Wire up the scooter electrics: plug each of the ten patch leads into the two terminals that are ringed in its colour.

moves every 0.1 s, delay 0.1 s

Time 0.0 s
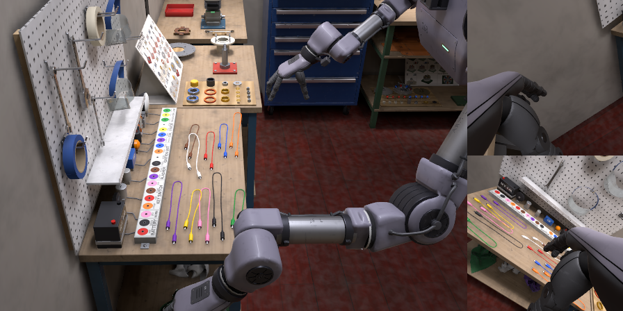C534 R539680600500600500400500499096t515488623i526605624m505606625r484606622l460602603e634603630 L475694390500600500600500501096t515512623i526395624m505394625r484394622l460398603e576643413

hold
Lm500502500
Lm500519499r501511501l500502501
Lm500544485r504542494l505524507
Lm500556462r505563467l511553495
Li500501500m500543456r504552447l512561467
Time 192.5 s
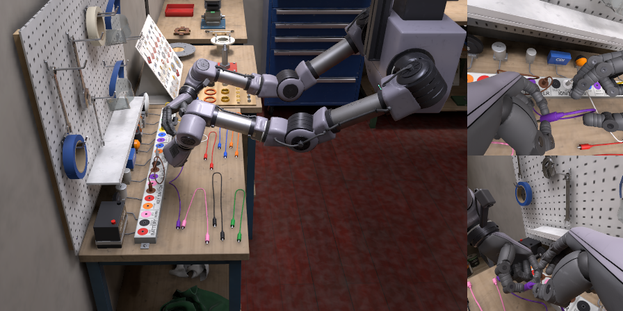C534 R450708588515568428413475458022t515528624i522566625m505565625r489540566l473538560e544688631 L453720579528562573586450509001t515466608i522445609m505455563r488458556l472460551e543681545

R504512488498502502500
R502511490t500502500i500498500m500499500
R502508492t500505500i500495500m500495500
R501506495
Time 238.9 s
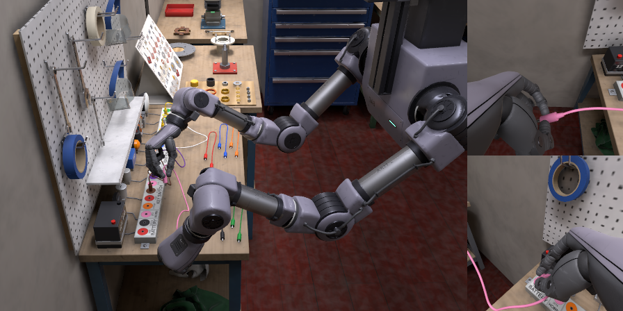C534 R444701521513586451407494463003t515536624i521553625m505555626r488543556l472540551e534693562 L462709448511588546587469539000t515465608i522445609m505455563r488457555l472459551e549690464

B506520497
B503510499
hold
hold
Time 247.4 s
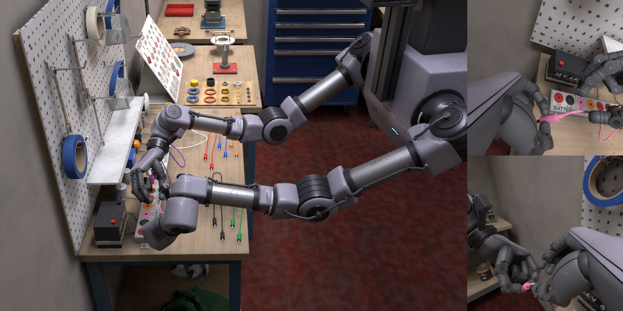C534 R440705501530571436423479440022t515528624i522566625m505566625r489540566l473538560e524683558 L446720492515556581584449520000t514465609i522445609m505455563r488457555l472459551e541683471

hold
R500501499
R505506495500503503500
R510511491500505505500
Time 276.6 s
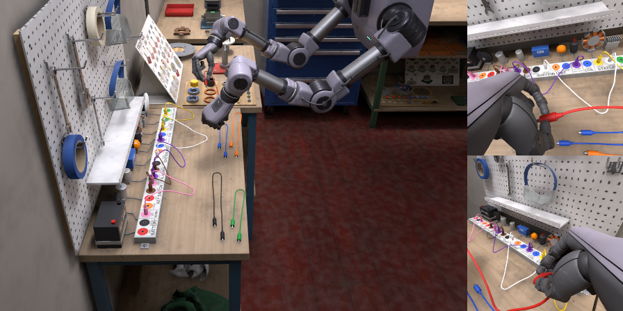C534 R467701683511586450406493468003t515537624i521555626m505554625r488543556l472540551e559693717 L480710609513589544590471533001t515465608i522444609m505455563r488457555l472460551e569690618

L501495499502499500500
L500500500501500500500
hold
hold
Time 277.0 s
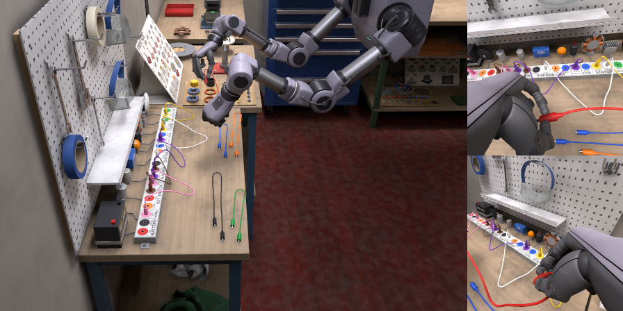C534 R467701683511587451405493468003t515536624i521555626m505554625r488543556l472540551e559693717 L481709609513588546589470534001t515465608i522444609m505455563r488457555l472460551e568690618

Rt502520493i499488495m500490495 B500501500
B501504500
B502509500
B504515501
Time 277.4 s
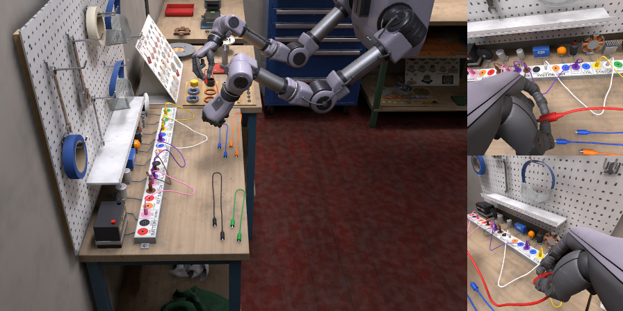C534 R467701682511587451405494468003t514536624i521555626m505554625r488543556l472540551e559693716 L481709609513588546589470533001t515465608i522444609m505455563r488457555l472460551e568690617

B506521501
B509528501
B510534501
B512540502
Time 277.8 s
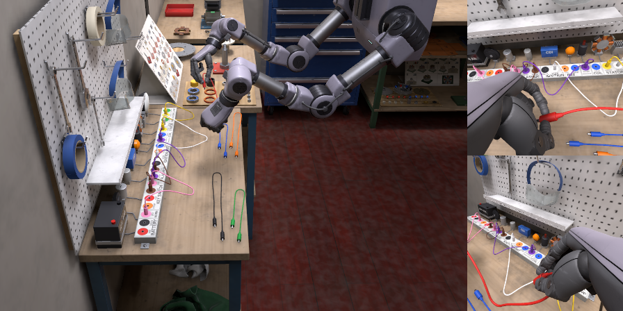C534 R466701672511587451406493468003t514536624i521555626m505554625r488543556l472540551e558693708 L479709598513588546589470534001t515465608i522444609m505455563r488457555l472460551e567690608

B513545502
B515551502
B516554503
B517559503
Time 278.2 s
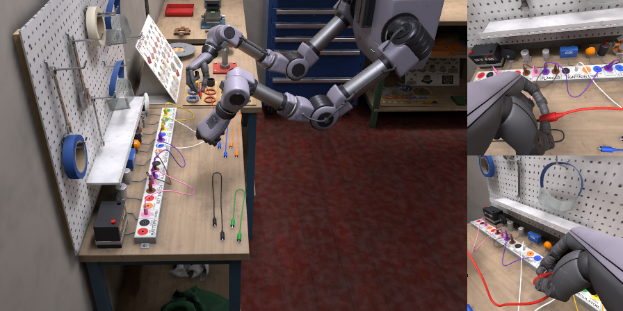C534 R463701651511587451406493467003t514536624i521555626m505554625r488543556l472540551e555693689 L477709578513588546589470534001t515465608i522444609m505455563r488457555l472460551e565690589

B518562503
B520567503
B521569503
B521571503
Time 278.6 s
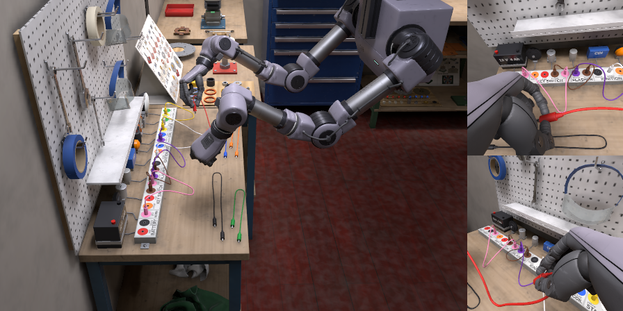C534 R459701623511587451406493466003t514536624i521555626m505554625r488543556l472540551e551693662 L474709549512588546589470535001t515465608i522444609m505455563r488457555l472460551e562690563

B521572503
B521575503
B522574503
B521573503
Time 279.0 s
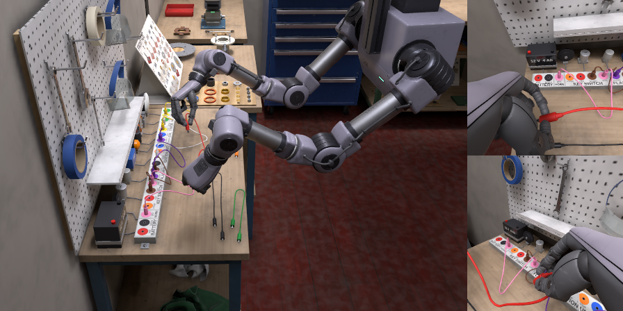C534 R455701590512587451406493466003t514536624i521555626m505554625r488543556l472540551e546693630 L470709516512588546588470536001t515465608i522444609m505455563r488457555l472460551e558690531

B521573503
B521572503
B521569504
B520567503
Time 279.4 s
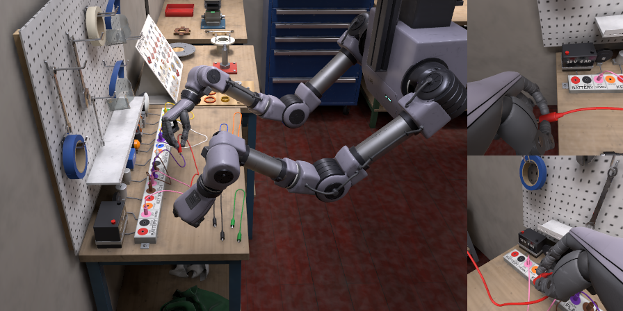C534 R451701557512587451407493465003t514536624i521555626m505554625r488543556l472540551e542693598 L467709484511588546588470537001t515465608i522444609m505455563r488457555l472460551e555690499

B519564503
B518562502
B517558503
B516554502
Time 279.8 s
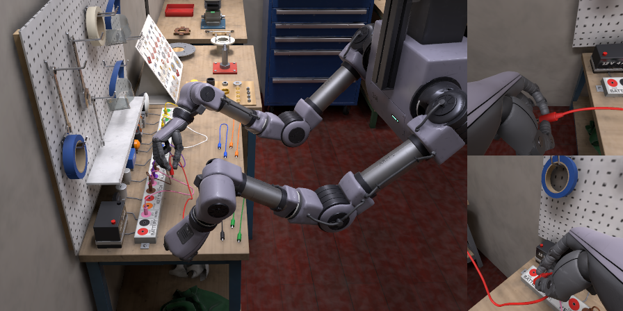C534 R448701529513587452407493464003t514536624i521555626m505554625r488543556l472540551e539693570 L464709455511588546588470537001t515465608i522444609m505455563r488457555l472460551e552690471

B514549502
B512543502
B511538502
B509531502
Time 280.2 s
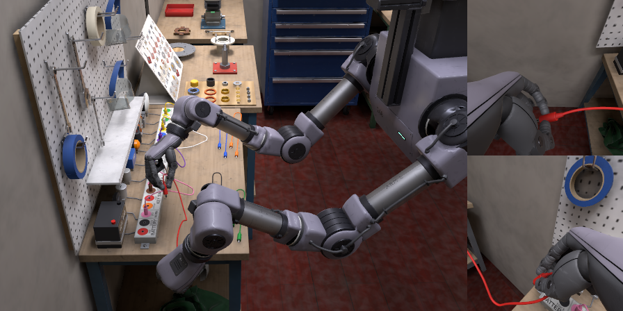C534 R446701507513587452407493463003t514536624i521555626m505554625r488543556l472540551e536693548 L463709434511588546587470538001t515465608i522444609m505455563r488457555l472460551e550690449

Li499507496 B508525501
R500500502 B506520501
B504514500
B502507500
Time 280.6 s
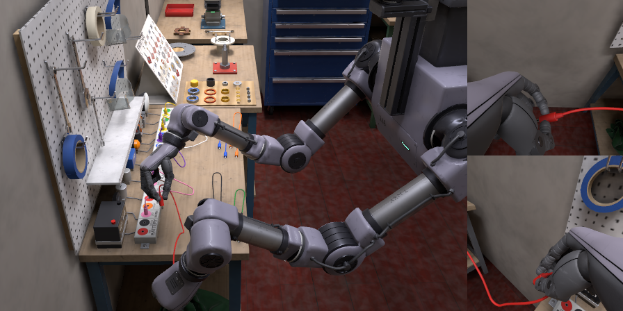C534 R445701496513587452407493463003t514536624i521555626m505554625r488543556l472540551e535693536 L462709423510588546587470538001t515466608i522445609m505455563r488457555l472460551e549690437

hold
hold
hold
hold
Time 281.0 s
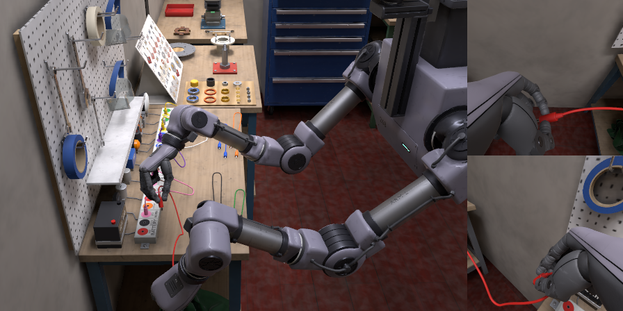C534 R444701496513587452407493463003t514536624i521555626m505554625r488543556l472540551e534693534 L462709423511588546587470538001t515466608i522445609m505455563r488457555l472460551e549690435

hold
hold
R495504512504507499500 L494503515504500500500
R491510525507514498500 L488507531509500499500
R486514537511520497500 L483511547514500498500
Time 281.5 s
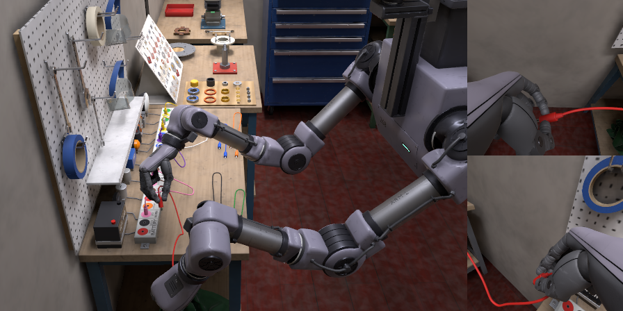C534 R444701497512587453406495466003t514536624i521555626m505554625r488543556l472540551e535693534 L461709424511587548587469538001t515466608i522445609m505455563r488457555l472460551e549690436

R484517544513524497500 L481514555516499498500
R483518547515526497500 L481516559517499498500
R484520551516528497500 L482517562518499498500
R484519551516528498500 L483516559517499498500
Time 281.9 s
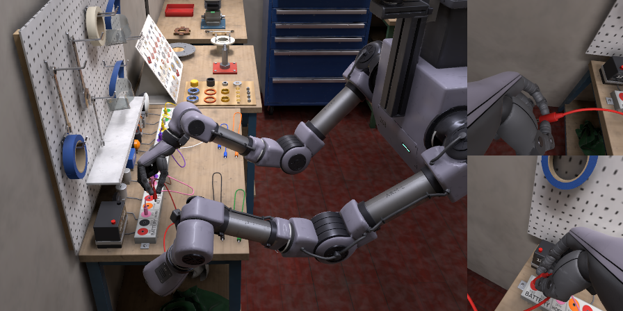C534 R438708514503594466400502497003t514536624i521555626m505554625r488543556l472540551e535694536 L454714446513575565586459530001t515466608i522445609m505455563r488457555l472460551e546687444

R484518551516528499500 L485516554515499498500
R485518548516526500500 L489512540511499498500
R486520544515524501500 L493508526508499499500
R488523534512518501500 L496504512
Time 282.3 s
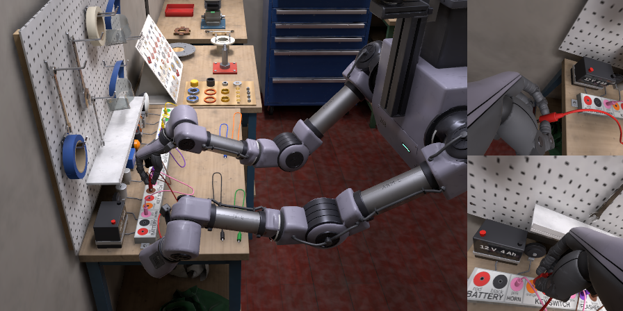C534 R431716536496599487406501535003t514536624i521555626m505554625r488543556l472540551e533693538 L448720469515559579584450521001t515466608i522445609m505455563r488457555l472460551e543683451

R492525523508512500500
R495526512504506500500
R497526504
R499521500
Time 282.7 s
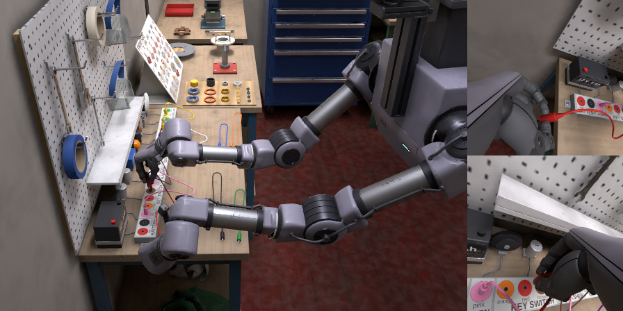C534 R427725547495600500415496552003t514536624i521555626m505554625r488543556l472540551e531692540 L447720472514556581584449520001t515466608i522445609m505455563r488457555l472460551e542682452

R500513500
R500506500
hold
hold
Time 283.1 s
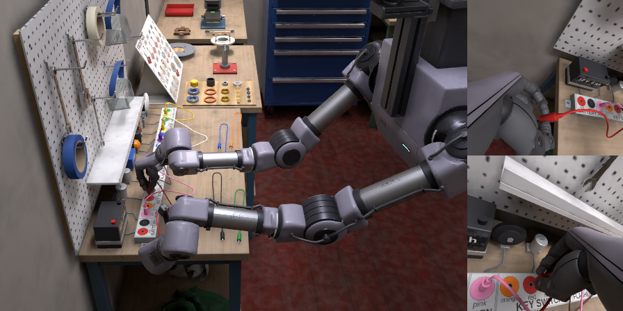C534 R427732547495600500415496552003t514536624i521555626m505554625r488543556l472540551e532692540 L447720472514556581584449520001t515466608i522445609m505455563r488457555l472460551e542682452

R499503499501500501500t503524490i499485494m500488494
R499507499t505533483i498480491m500483490
R500509499t505535482
R501510500i498479490m500482490
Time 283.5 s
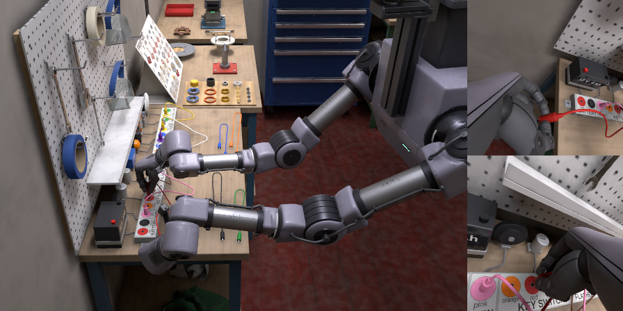C534 R427734547494600501415494552002t515537624i521554626m505554625r488543556l472540551e532693540 L447721472514556581584449520001t515466608i522445609m505455563r488457555l472460551e542682452

R501510500
R503511499
R505512498
R507514498
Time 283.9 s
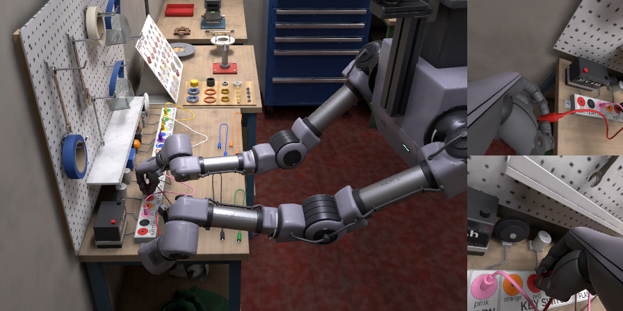C534 R427736547493600501415494552002t514538624i521555626m505554626r488543556l472540551e532693540 L447720472514556581584449520001t515466608i522445609m505455563r488457555l472460551e542682452

R507515498
R508517498
R508518498
hold
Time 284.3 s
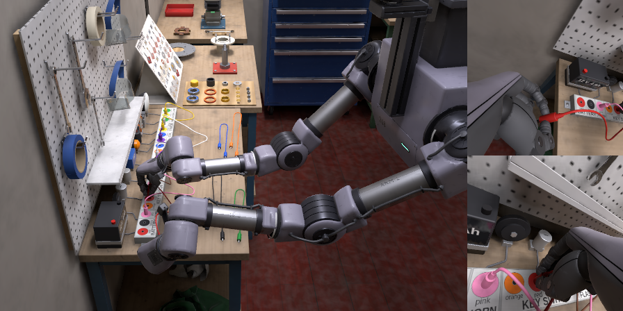C534 R427737547492600501415492552002t514538624i521555626m505554626r488543556l472540551e534694540 L447720472514556581584449520001t515466608i522445609m505455563r488457555l472460551e542682452

hold
R506513499
R504508499i498479491
R501504500t504524489i499486494m500488493r500499502l500499502
R499500500t502506497i500500498m500501497r500499505l500499504
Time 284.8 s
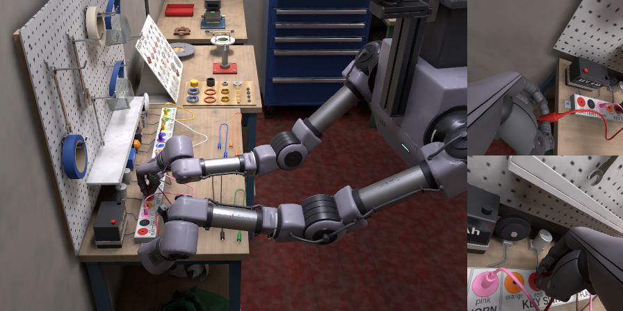C534 R427737547493600501415493552002t514538623i521555626m505555626r488543556l472540551e533694540 L447720472514556581584449520001t515466608i522445609m505455563r488457555l472460551e542683452

R499499500t501492500i501510499m500510499r500498509l501498508
R499497500t500490501i501511499m500511500r500498508
R499491500t500489502i501510500m500511501r500499505
R500485500t500494501i500504500m500504501l500500502
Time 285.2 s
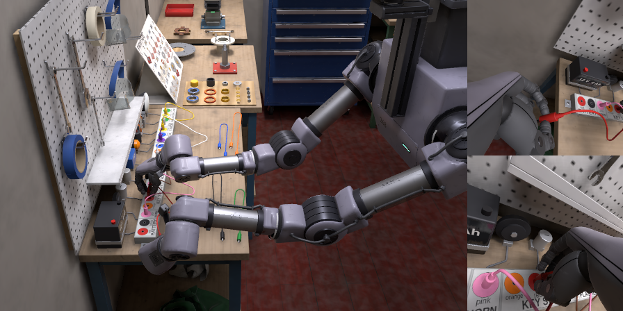C534 R427735547494600501415494552021t515529624i522566625m505565625r489540565l473538559e532693540 L447720472514556581584449520001t515466608i522445609m505455563r488457555l472460551e542683452

R501480498499499500500t500499500
R501477495498497500500i500499500
R503476486495492500500i500499500m500499500
R506478477492487501500
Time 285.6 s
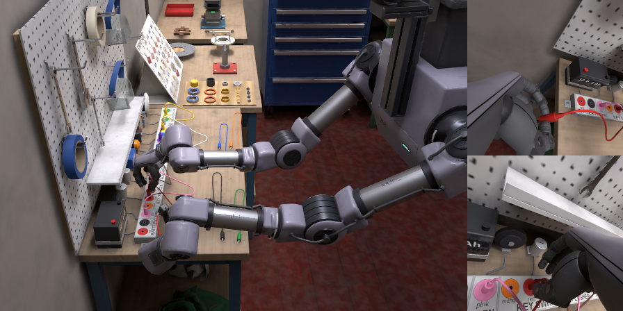C534 R427727545494600499413495550023t515528624i522566625m505566626r489540566l473538559e532693540 L447720472514556581584449520001t515466608i522445609m505455563r488457555l472460551e542682452

R509482468488482501500
R510483461486477502500
R510484458484475502500
R510485456483474502500
